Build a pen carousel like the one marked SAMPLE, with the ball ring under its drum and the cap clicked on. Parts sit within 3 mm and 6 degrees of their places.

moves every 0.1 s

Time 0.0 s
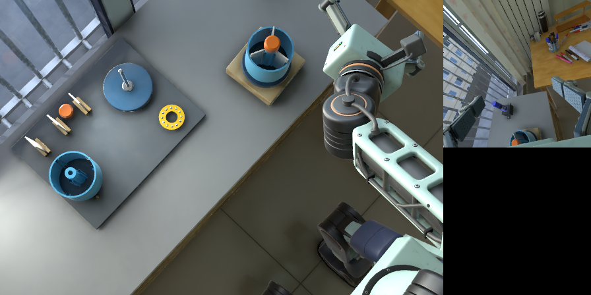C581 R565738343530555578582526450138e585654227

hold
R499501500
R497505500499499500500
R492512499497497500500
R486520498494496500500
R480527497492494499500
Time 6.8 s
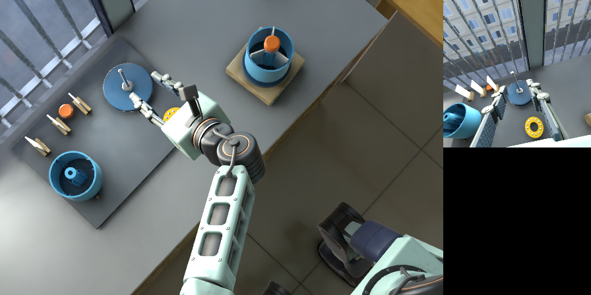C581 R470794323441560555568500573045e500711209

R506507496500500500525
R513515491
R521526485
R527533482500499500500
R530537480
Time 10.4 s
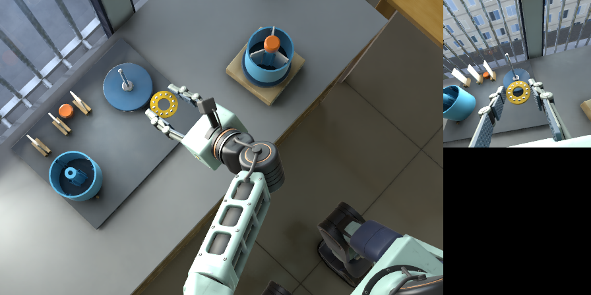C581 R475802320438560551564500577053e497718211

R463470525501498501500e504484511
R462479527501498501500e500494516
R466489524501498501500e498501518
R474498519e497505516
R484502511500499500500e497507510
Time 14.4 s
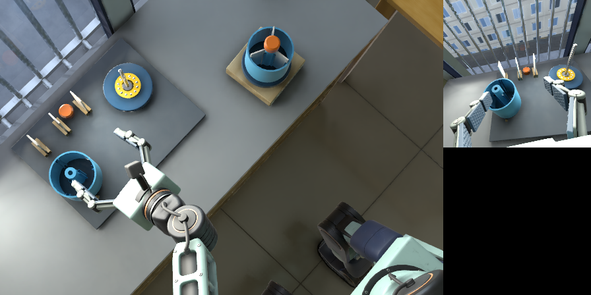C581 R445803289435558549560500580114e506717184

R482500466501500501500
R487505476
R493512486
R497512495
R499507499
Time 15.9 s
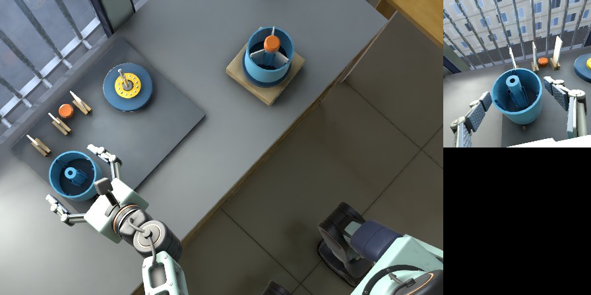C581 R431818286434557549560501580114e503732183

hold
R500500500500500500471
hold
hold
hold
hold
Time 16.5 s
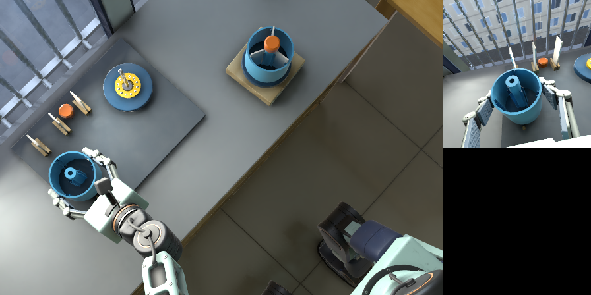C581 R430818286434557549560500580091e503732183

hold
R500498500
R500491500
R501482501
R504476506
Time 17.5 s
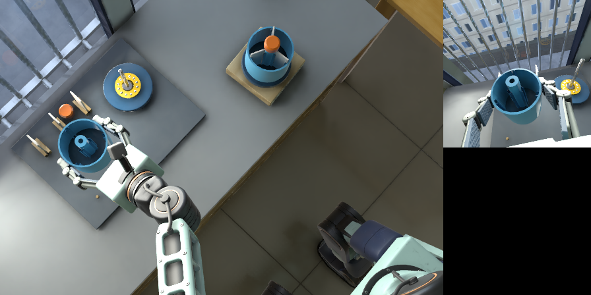C581 R440799301434557549560500580091e503715192

R523471536
R524471536
R523472536
R522473534
R521474534500500500500
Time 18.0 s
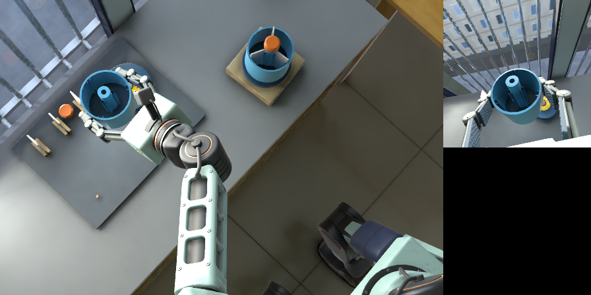C581 R452784320434557549560500580091e504703208

R519476533
R511488530
R502499526
R495509519
R493512512
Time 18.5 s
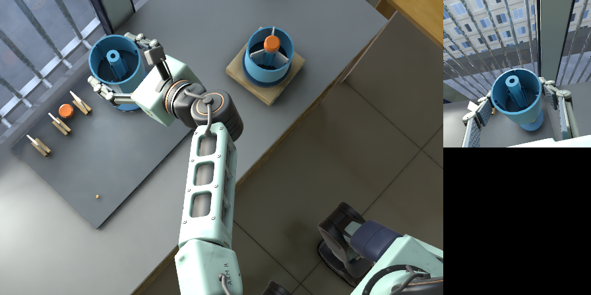C581 R455781334434558549560500580091e503700221

R495508505
R498502502
hold
hold
R501502500
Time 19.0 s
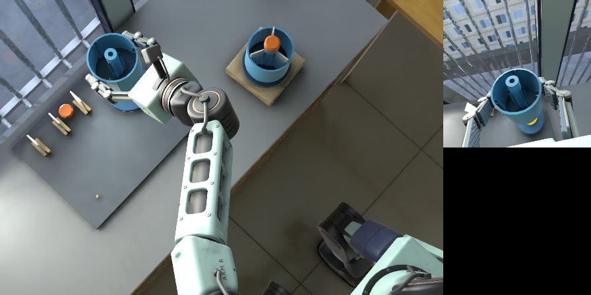C581 R454783335434557549560500580091e502703223

R502504501
R502507501
R501508501e496509501
R501505500
R500502500
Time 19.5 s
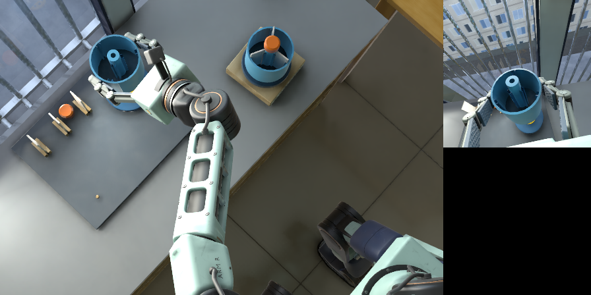C581 R455786335434557549560500580091e500706223

hold
hold
R500512500
R500525500
R500538500
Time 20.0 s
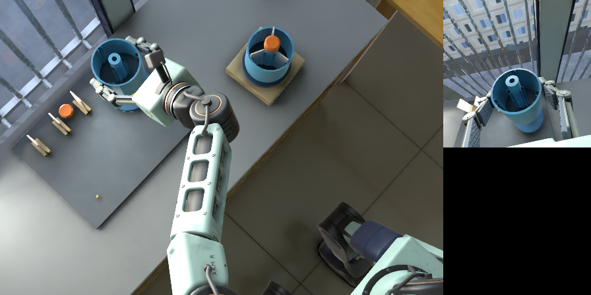C581 R454793335434557549560500580091e498710224

R501545500
R501542500
R500533500
R500523500
R501516500
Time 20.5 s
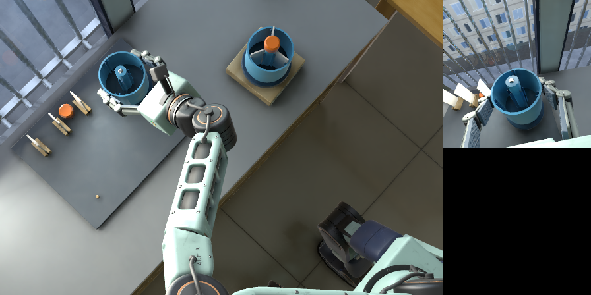C581 R454812335434557549560500580091e494725227

R501507500
hold
R500500500
hold
R500501500500500500521
hold
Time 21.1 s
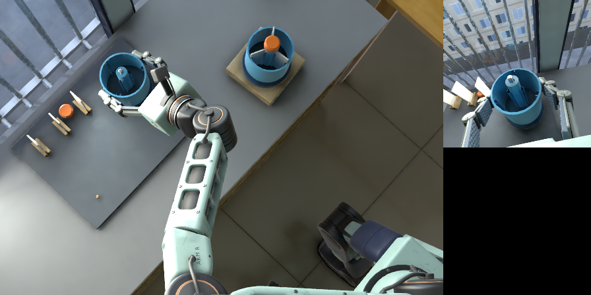C581 R455813335434557549560500580096e493727227

hold
hold
hold
hold
R500498500
R500491500499501499500
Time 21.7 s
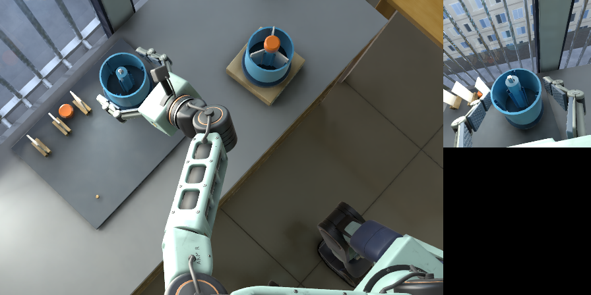C581 R455812335434557549560500580112e493727227

R500482500
R500470500498501498500e507473495
R499462499497501497500
R497458497497502496500
R494461494497502496500
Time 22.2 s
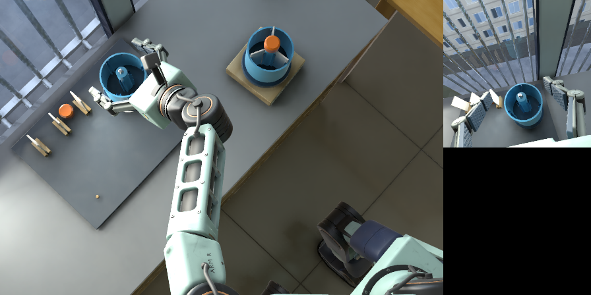C581 R454794334439563548562501578112e498710225

R486472487497502496500
R478485481497502496460
R470499475497502496460
R468510474497502496460e501499487
R469520480497502497460
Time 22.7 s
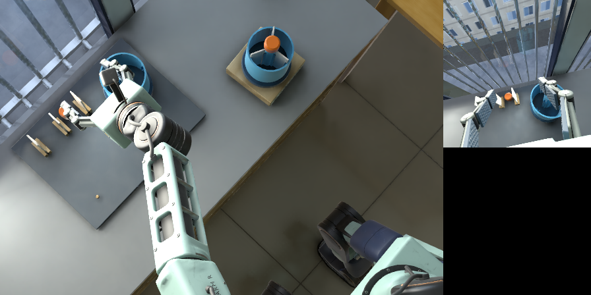C581 R440791323445570547565500576089e503700218

R475525490497502497460
R482524498498501498460
R490517503499501499461
R496510502499500499500
hold
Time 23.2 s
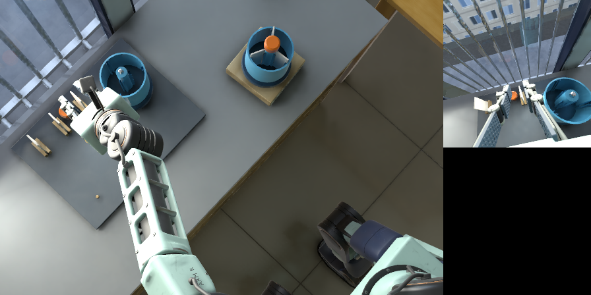C581 R433801322449573546567500574028e500706221

hold
hold
R497508503
R493516506
R493520506500501500500
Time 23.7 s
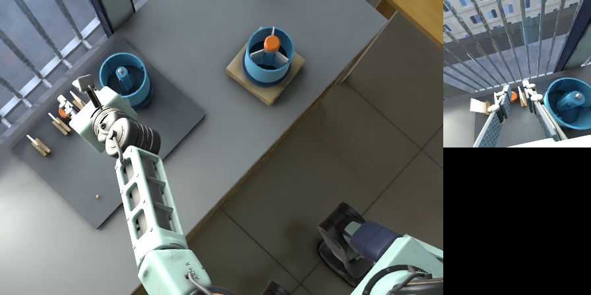C581 R432805324449573546567500575028e499709223

R495516505
R498509502
hold
hold
R500500500
R500500500500500500472
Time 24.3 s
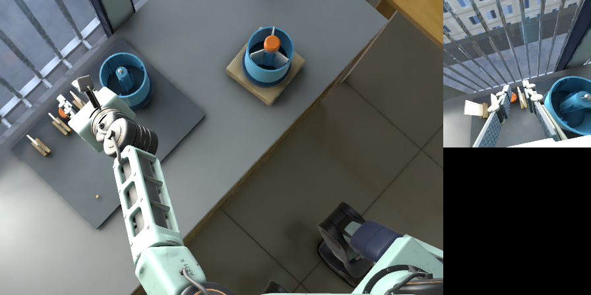C581 R431809325449573546567500574028e497713224

hold
R500500500
hold
hold
hold
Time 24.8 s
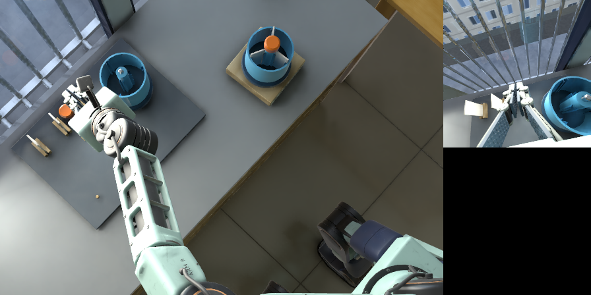C581 R431809325449573546567500574002e497713224

R500498500
R500490500
R500480500e505487498
R500468500500499500500e509479498
R500458501e513473499
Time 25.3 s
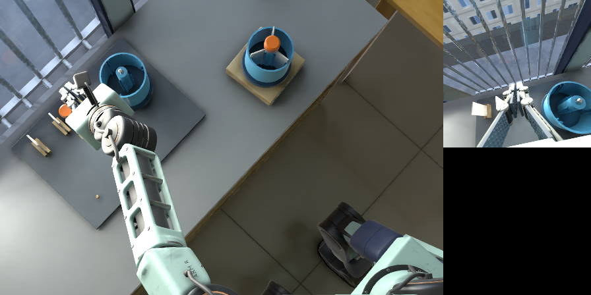C581 R431800325449572546567500574002e500707224

R505454506500499500500e514472501
R511455513500498500500e514475505
R521463524499498500500e513479514
R528475532499499500500e510485521
R528484531500499500500
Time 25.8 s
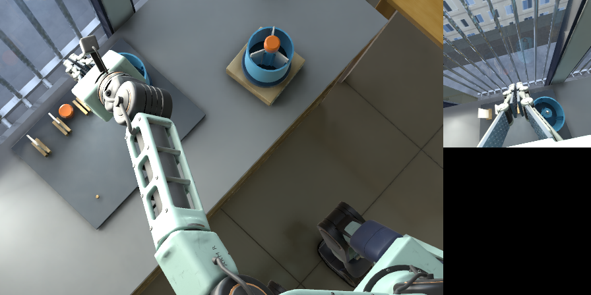C581 R439780334448573544565501576002e507695229

R525491525500499500500
R519501513500499500500
R513509504
R506508499
R502503499
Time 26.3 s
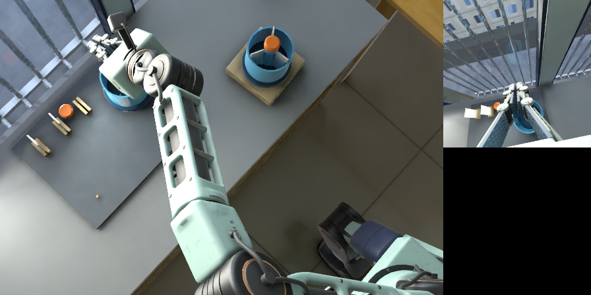C581 R448780341447573544564501577002e509692234

hold
hold
R503501498
R506503497
R504505498
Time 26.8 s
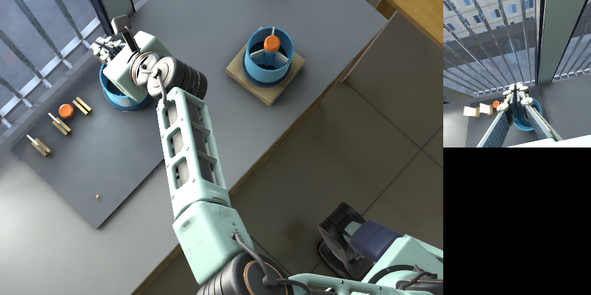C581 R450780340447573544564500577002e509692234

R501507500
R500511500
R500513500
R500509500
hold
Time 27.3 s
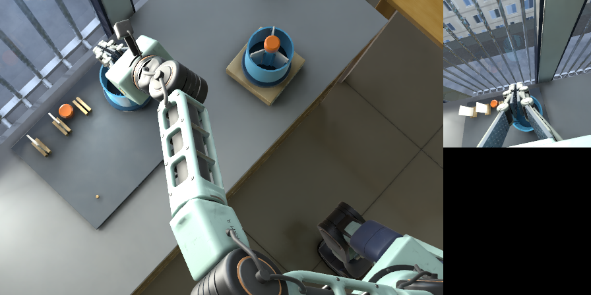C581 R450785340447573544564500577002e508694235

hold
hold
R500513500
R500527500e489517503
R500534501e487522504
R500531501e489521504
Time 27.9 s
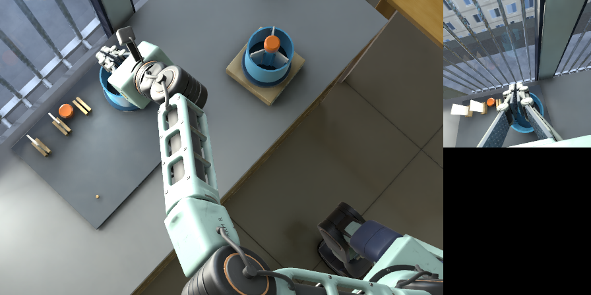C581 R450795340447573543564500577002e504700236

R501523500
R501517500
R500509500
hold
hold
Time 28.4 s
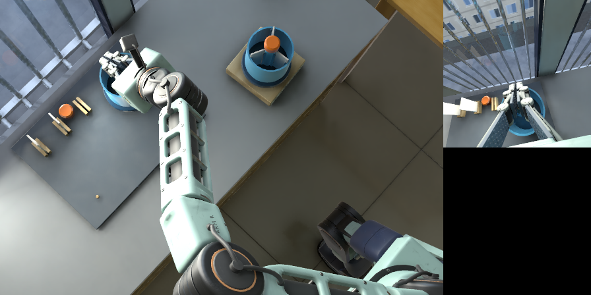C581 R450802340447573544564500577002e502705237

R500501500500500500512
hold
hold
hold
R500494500500500500510
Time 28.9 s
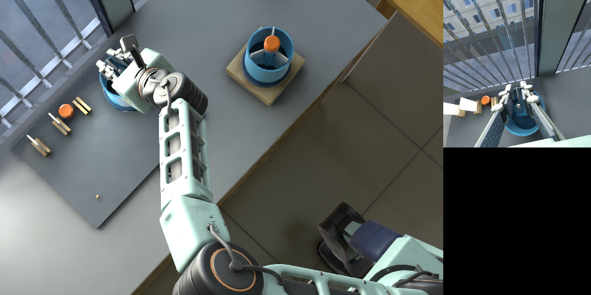C581 R450802340447573544564500577018e502705237

R500486499501500501500
R498477497502500502500
R494469493503501503500
R489470487504501504500
R482478478504501505500
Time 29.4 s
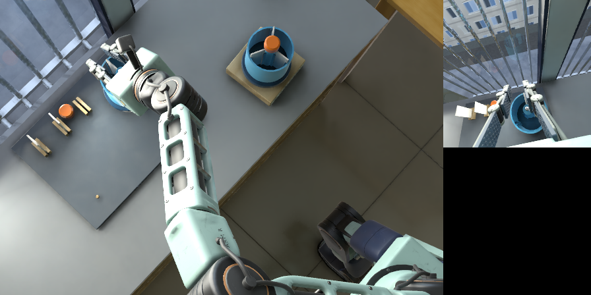C581 R447790337444568547565500576028e505698231

R477493471504501505500e496504466
R473505467504501504500e491516461
R473513466504502504500
R472517465504501504500
R474518466504501504500
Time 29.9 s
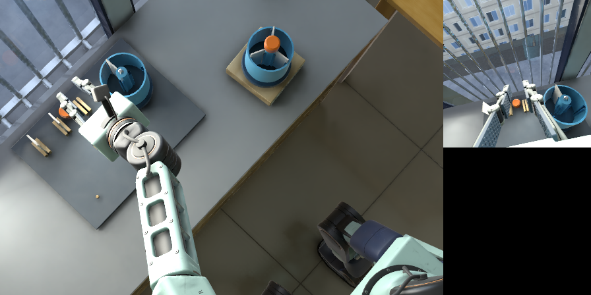C581 R433792319440560553566500575028e501706212

R478518472503501503500
R484518480503501503500
R491518490
R497515496501500501500
R500506500
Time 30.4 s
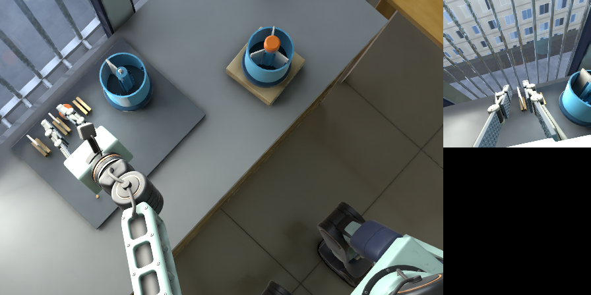C581 R426802310438555556567500574028e498720200

hold
hold
hold
R495509502
R491517504
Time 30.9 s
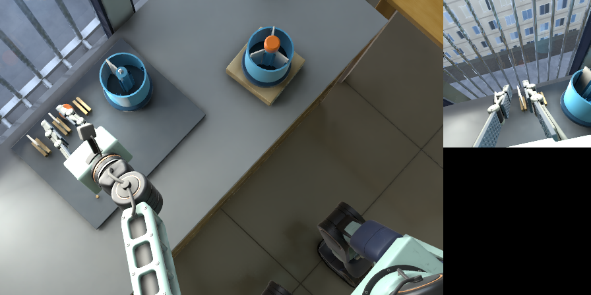C581 R425804310438555556567500574028e498722201

R491520505
R494517504
R498510502
hold
R500500500
hold
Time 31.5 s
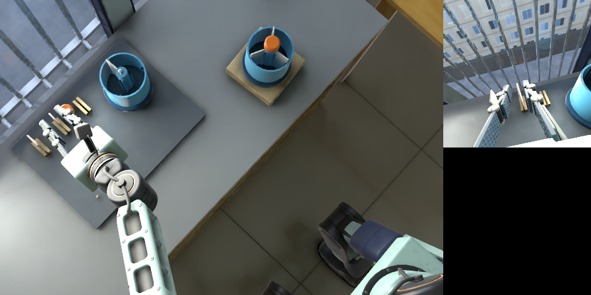C581 R422810311438555556567500574028e496728202

R500500500500500501472
hold
R500500500500500500500
hold
hold
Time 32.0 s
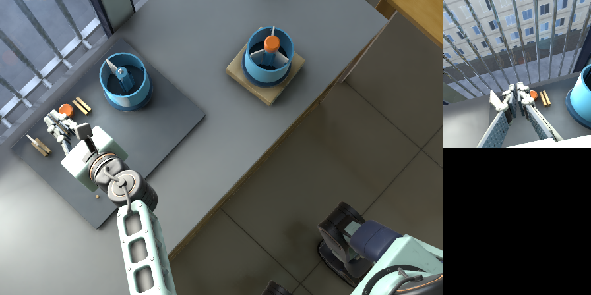C581 R422810311438555556567501574003e496729202

hold
R500498500
R500490500
R501480500500499500500
R503471502500495500500
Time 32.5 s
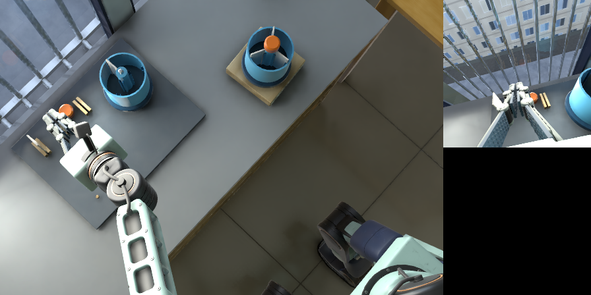C581 R423806311437555556567501574002e497725202

R507466505500490500500
R518465512500486500500
R527466518500484500500
R532466522499483500500
R533465523499483500500
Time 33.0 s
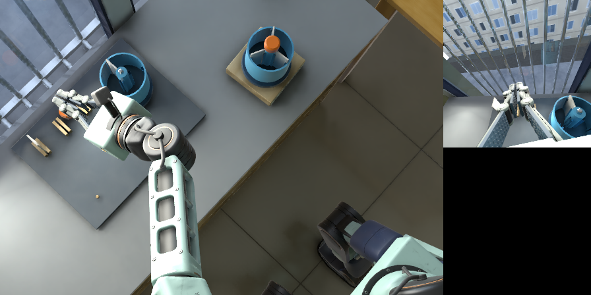C581 R433787318426554539546500589002e499710214

R534464523499483500500
R533465522500483500500
R534465523500482500500
R534467524500481500500
R531476521499481500500e512498553
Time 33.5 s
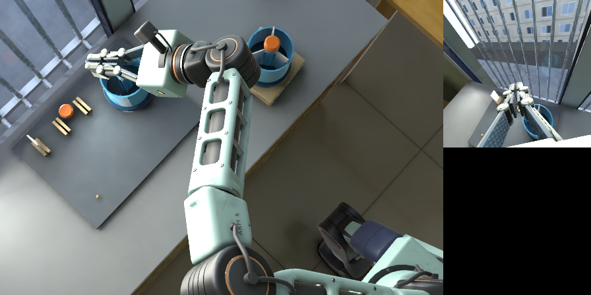C581 R452768331417555514516500599002e505699240

R529486519499481500500e511507553
R524501516500481500500
R518514512500481501500
R512526508500482501500
R509534505500483501500
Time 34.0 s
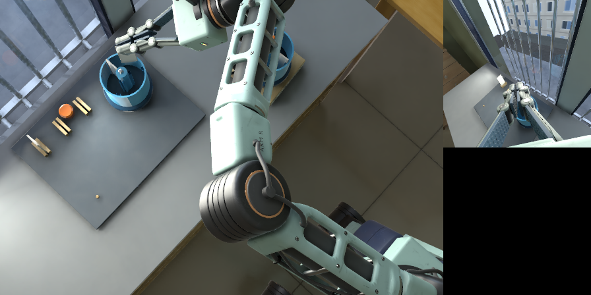C581 R463771338418555484480500598002e511708267

R504532502500487501500
R502526500500491500500
R500513499
R500504500
hold
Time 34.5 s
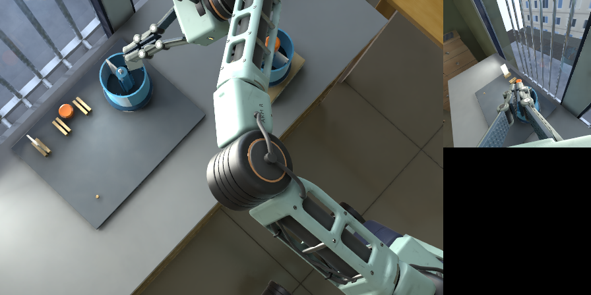C581 R465782339421555472467500594002e512716275

hold
R498502499501500500500
R497504498
R498506498501500500500
R499507499
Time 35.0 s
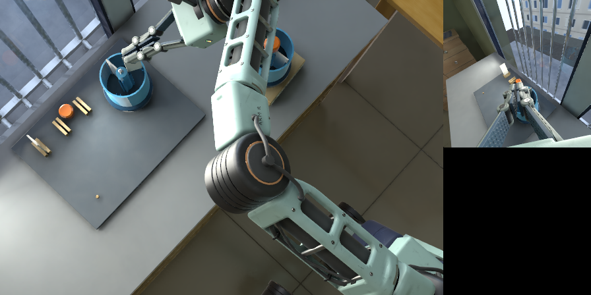C581 R464783338421555473467499594002e512717275

R500510500
R500515500
R500522501
R501528501e497520505
R501532501
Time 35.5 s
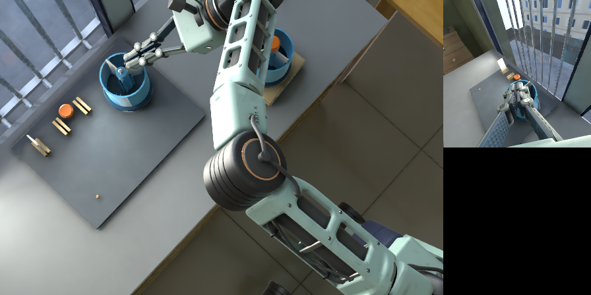C581 R464793338421555473467499594002e511723276

R500532500
R500525500
R500517500
R500508500
hold
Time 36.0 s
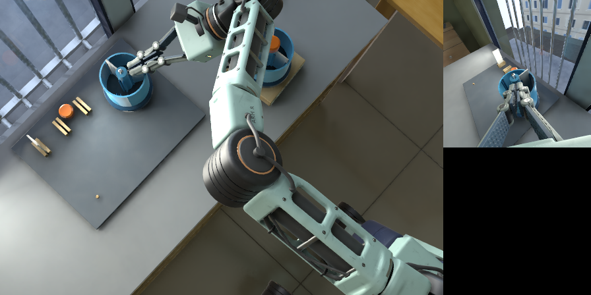C581 R464804338421555473467498594002e511729278

hold
R500502500500500499512
hold
R500501500
hold
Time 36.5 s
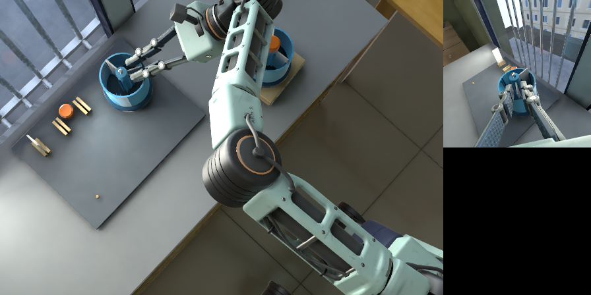C581 R464804339421555473467499594018e510730278

R502495501500502500510
R506487502500505500500
R508477502500510500500
R508472500500514500500
R501473494500517500500
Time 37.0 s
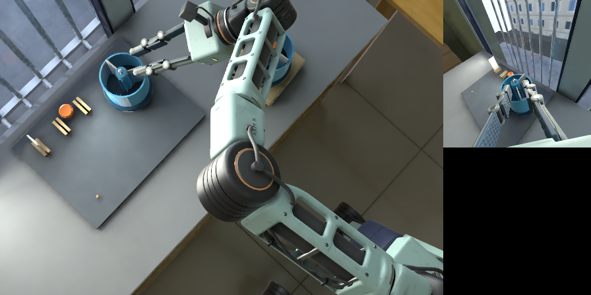C581 R467794339417555487484498599028e509720272

R491481488500518500500
R479490481500519500500e484477449
R470500476500519500500
R462506471500519500500
R460510469500518500500
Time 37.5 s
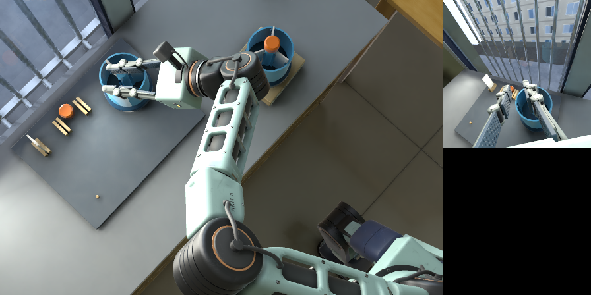C581 R453792327417554516519499598028e502708245

R459512468501518500500
R458513467501518500500e494501438
R458512468500518500500e497506441
R458512469500518500500
R459511469501518500500
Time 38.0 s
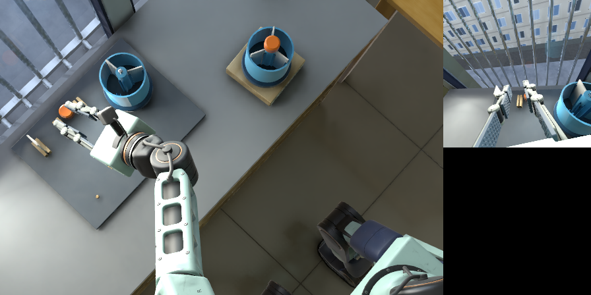C581 R430799309427554543550499586028e500709214

R460511470501517500500
R465509474500515500500
R474508481500511500500
R485504488501507501500
R493502495
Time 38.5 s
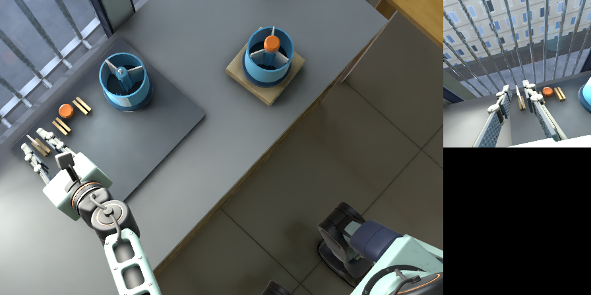C581 R416803298438553557568499574028e500717198

R498500499500500500500
hold
hold
R495508503
R490515506499500500500
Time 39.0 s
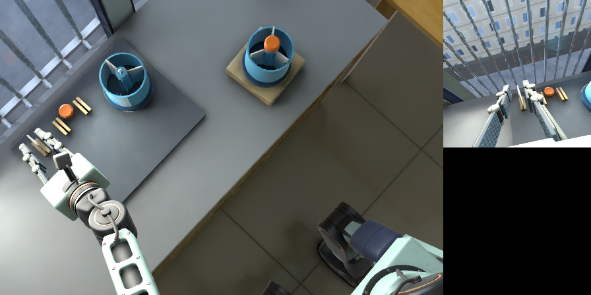C581 R415805299438554557567499574028e500718198

R490518506
R494515504
R498510501
hold
hold
hold
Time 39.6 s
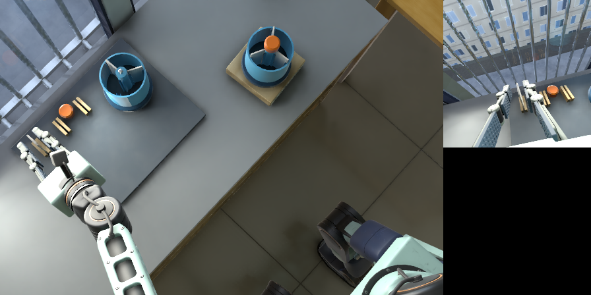C581 R412810300438554557567500574028e497724201

hold
R500500500499500500472
hold
hold
R500500500
hold
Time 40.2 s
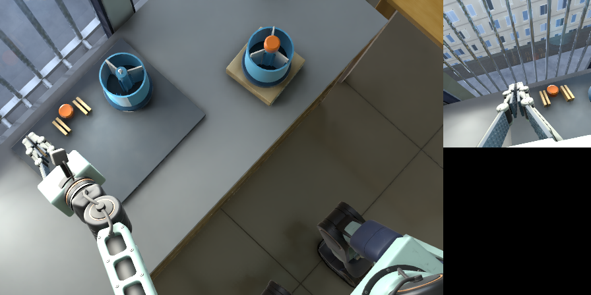C581 R412810300438555556567501574003e497723201

hold
R500496500
R500488500
R503483502500502500500
R509483505500506500500
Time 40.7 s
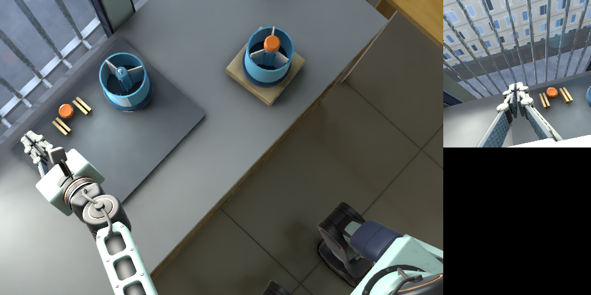C581 R413806301438555557568501573002e498719202

R516485509501510500500
R520483511501514500500
R523482513500516500500
R524482513500517500500
R526482514500518500500
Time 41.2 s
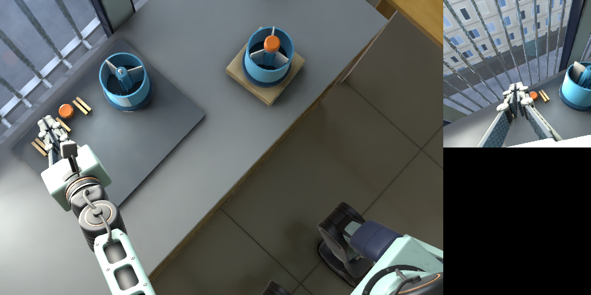C581 R424797307454555570584501554002e501714198

R526482514501518500500
R525482514501518500500
R525482514500518500500
R525482514500517499500
R526482515500518500500
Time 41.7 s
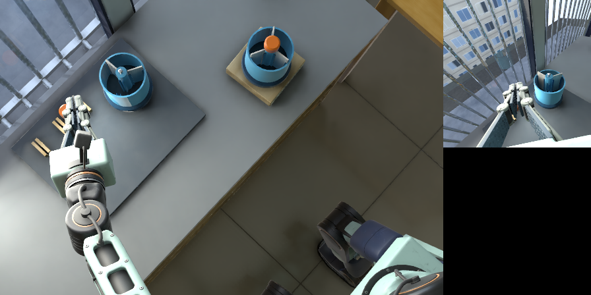C581 R438787314479555581597501524002e503710198

R525482514500518500500e498500505
R525481514500518500500
R523486513500517500500
R519494513501516500500
R513502511501513499500
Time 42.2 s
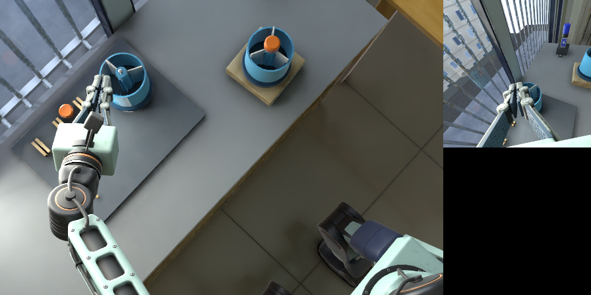C581 R450779322506555583600501492002e501711202

R507506509500510499500
R503506506500506500500
R501504503
hold
hold
